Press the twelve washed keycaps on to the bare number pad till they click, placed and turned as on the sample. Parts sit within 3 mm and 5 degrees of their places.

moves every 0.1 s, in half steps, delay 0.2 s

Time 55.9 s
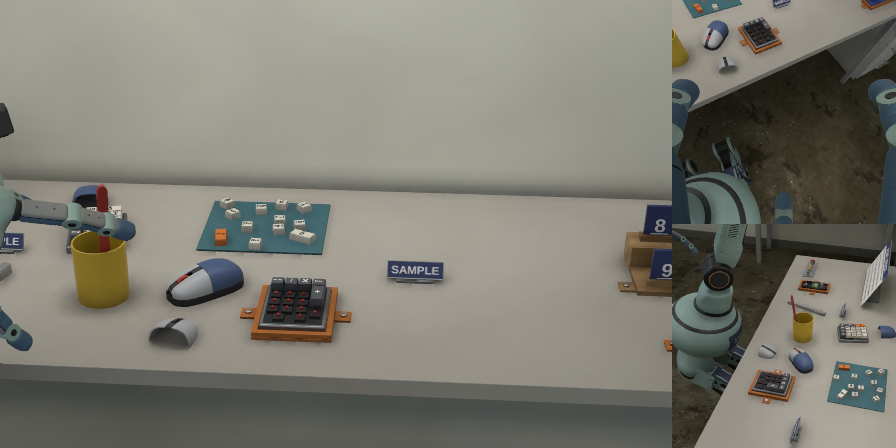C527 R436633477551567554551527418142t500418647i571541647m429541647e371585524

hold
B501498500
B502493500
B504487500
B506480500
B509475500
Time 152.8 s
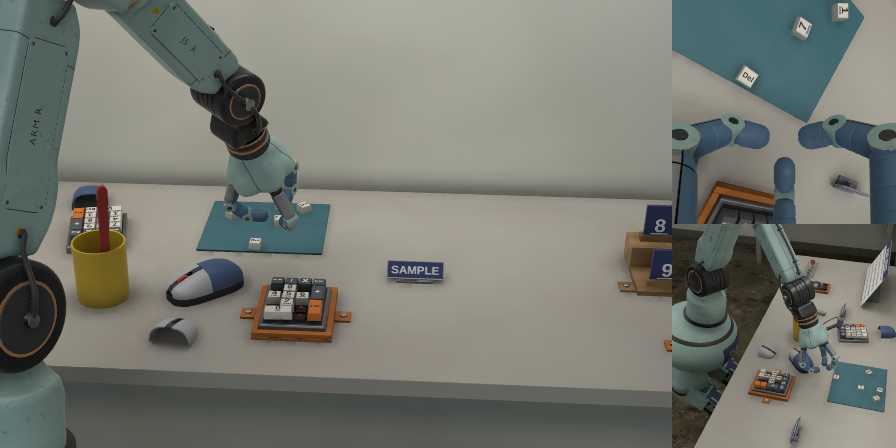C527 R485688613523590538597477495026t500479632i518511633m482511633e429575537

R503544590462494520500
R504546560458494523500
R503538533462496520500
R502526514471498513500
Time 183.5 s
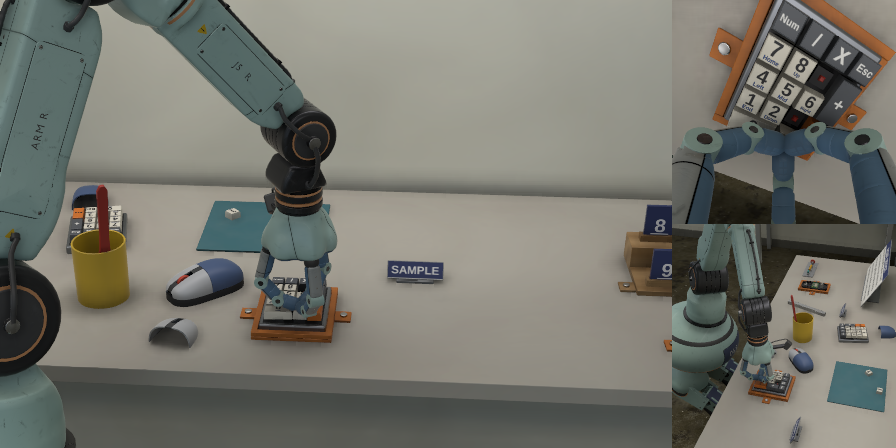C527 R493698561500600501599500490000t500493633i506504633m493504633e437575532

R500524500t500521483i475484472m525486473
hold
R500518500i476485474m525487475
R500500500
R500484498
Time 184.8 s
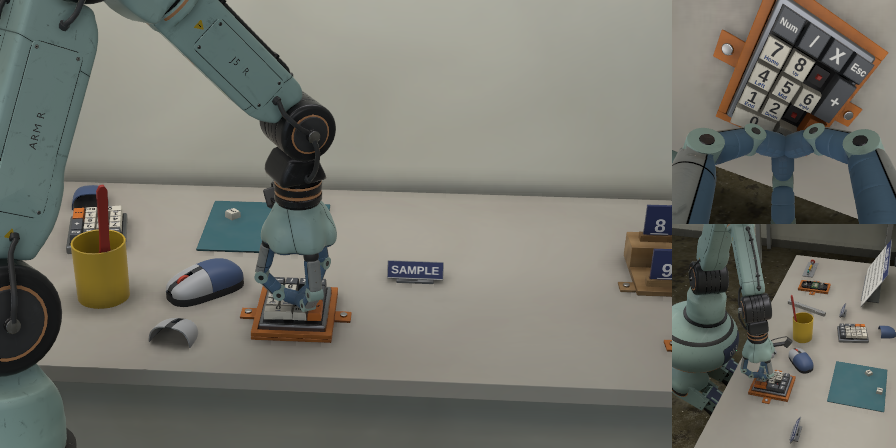C527 R493695562502600502599498490000t500495632i504504632m494503632e435574530

R488480606537504474500t500485502i514507501m488509501
R488482622536504478500t500488502
R488484630529502487500t500496500i506503502m494504502
R488488634521502495500m498501501
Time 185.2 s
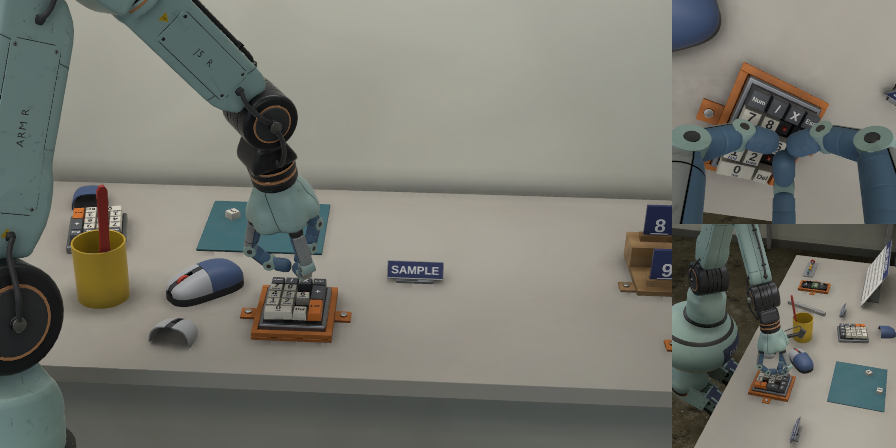C527 R491691579519596522598484486014t500483632i512507631m488507631e428571528

R489492636516502503500
R489498636511502506500
R489504636505502509500t500501500m501499500
R489512638498502512500
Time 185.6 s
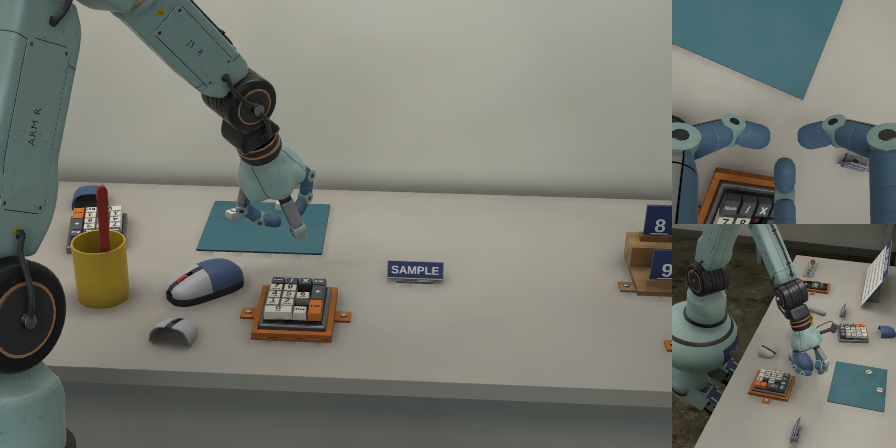C527 R489688608525590536596481481025t500479632i518510633m482511633e429575536

R490522634485502518500
R493532627472502522500
R495542601464504522500
R498546573460504522500
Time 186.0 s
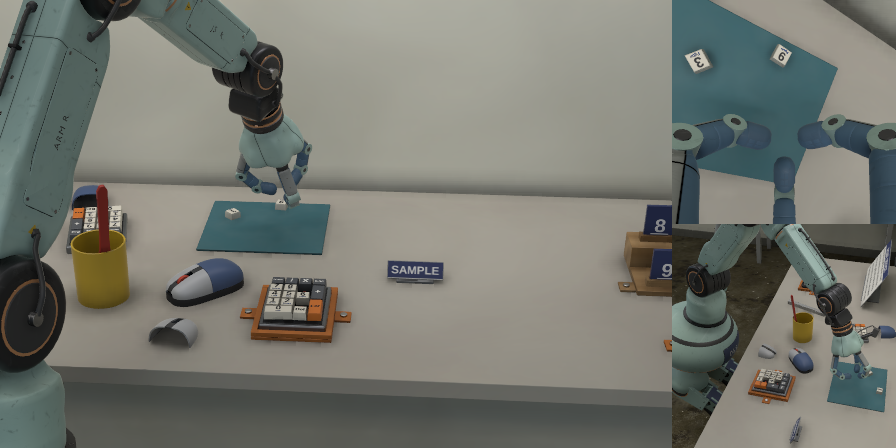C527 R486690637517593532597490479024t500480632i518510633m483510633e436587553

R499538542469502515500
R501528518478500510500
R501514506489500506500
hold
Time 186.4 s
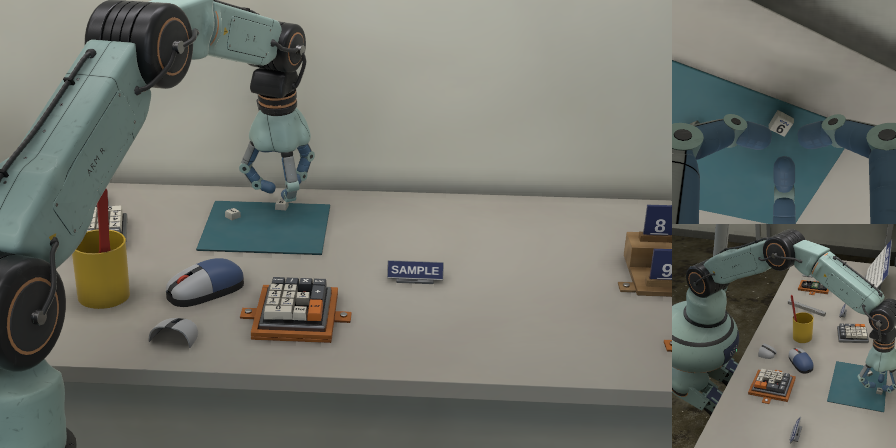C527 R485700653503600505598498478024t500480632i518510633m483510633e445614574

R500498500500500500500
hold
R500502500
R500510500
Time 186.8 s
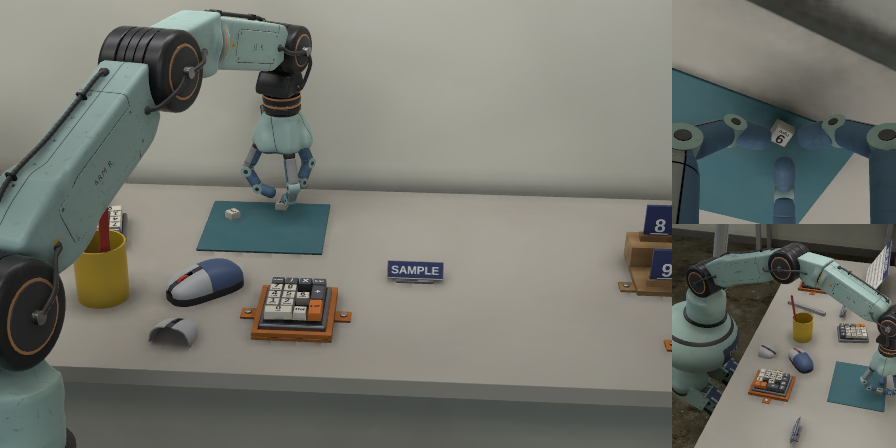C527 R485701653500600500598500478024t500480632i518510633m483510633e447621577

R500516500
R500516500
R500512500
hold
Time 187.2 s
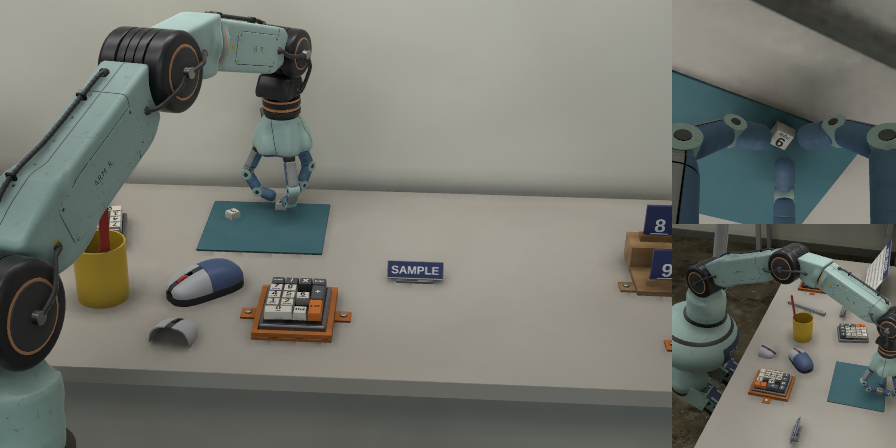C527 R485703653500600500598500478024t500480632i518510633m483510633e447621577

hold
hold
Rt500504500i495497500m504497500
hold
Rt500504500m504497500
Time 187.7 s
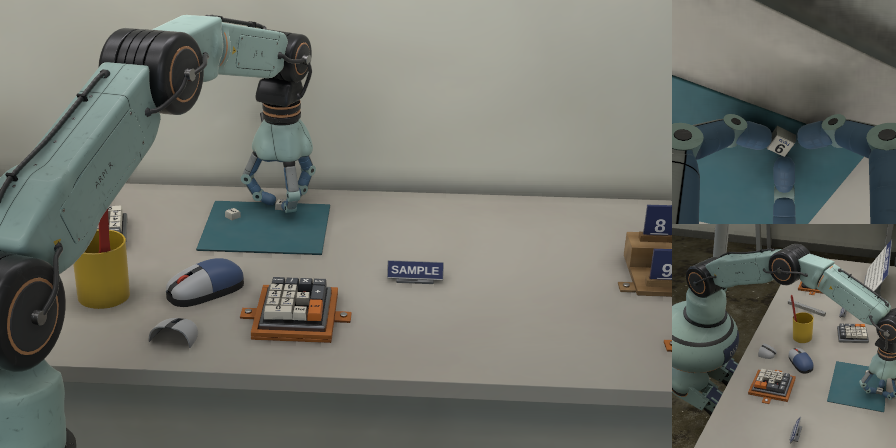C527 R485705653500600500598500478024t500480632i518510633m483510633e447622577

Rt500504500i495497499m504497500
Rt500500499i498499499m502499499
hold
R500498500
R500486500
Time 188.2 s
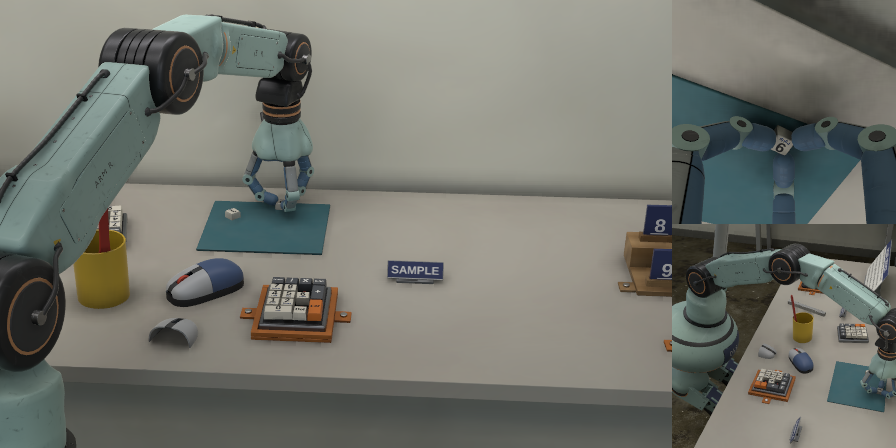C527 R485705653500600500598500478016t500484633i514508634m486508634e447622577

R501472496502492498500
R500466490509474495500
R500460478516454489500
R503454456524432480500
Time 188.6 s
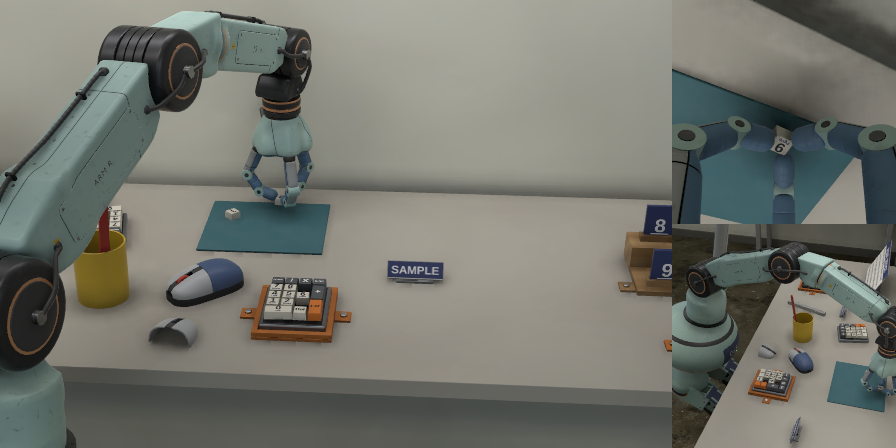C527 R485702653501600501598500480016t500483632i513508633m486508633e447620576

R505454436527418472500i499499499
R505460420526410464500
R507470412519408457500m501499499
R507478410510412453500
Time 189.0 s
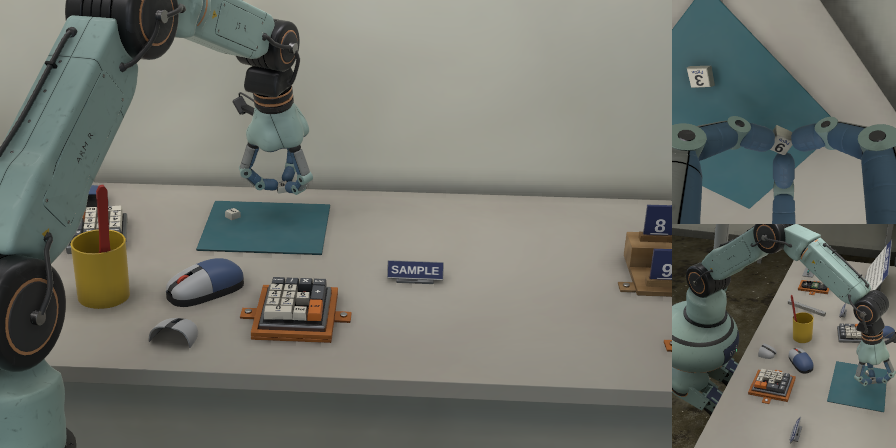C527 R486692645510598519596485526016t500483632i513508633m486508633e440597563

R507484410498412451500
R509490410485412455500
R509496412476414460500
R510498415472416461500
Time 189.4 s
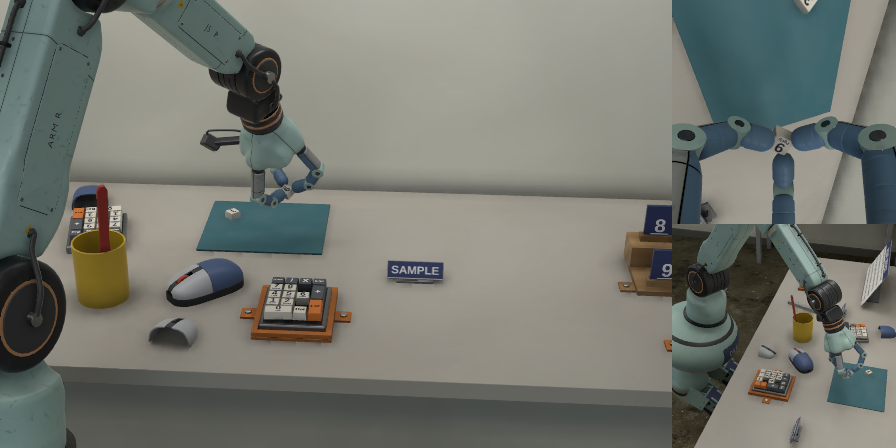C527 R488686627522589539549455575016t500483632i514507633m486507633e433579544

R508500414470416462500
R509504412467414464500
R510510415463412469500
R512514415457410479500
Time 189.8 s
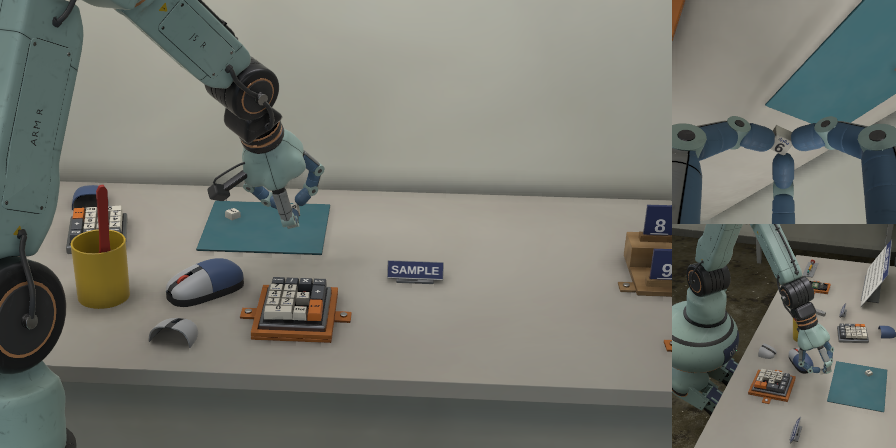C527 R490685608525589537482466592016t500483632i514507633m486507633e429574534

R512518419453410488500
R511524421454410496500
R510528429457416505500
R509530447463430512500t500500501
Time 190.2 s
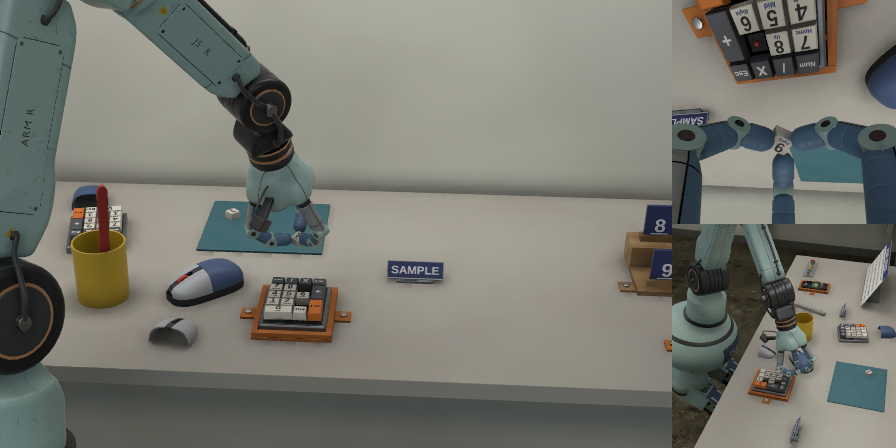C527 R492688589519595525424498565016t500483632i514507633m486507633e429572531

R508528467471446515500
R505522485482466513500
R501514494488482508500t500501499
R500506498495492503500
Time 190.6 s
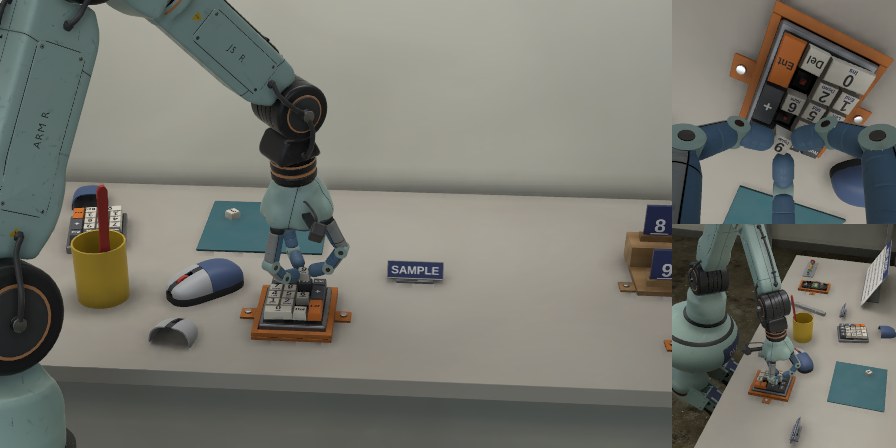C527 R494694576504600505401503517016t500482633i514507633m486507633e436576535

hold
hold
R500506500
R500510500
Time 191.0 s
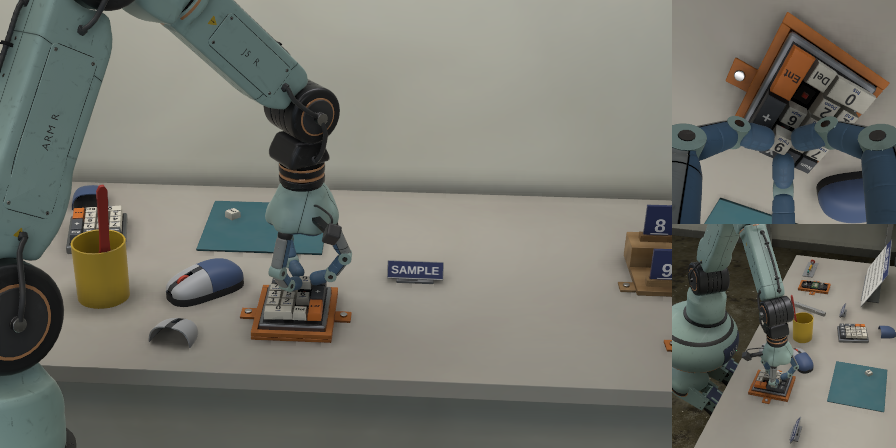C527 R494696575500600500400500508016t500483632i514507633m486507633e439577537

R500510500
R500506500
R500504500
hold
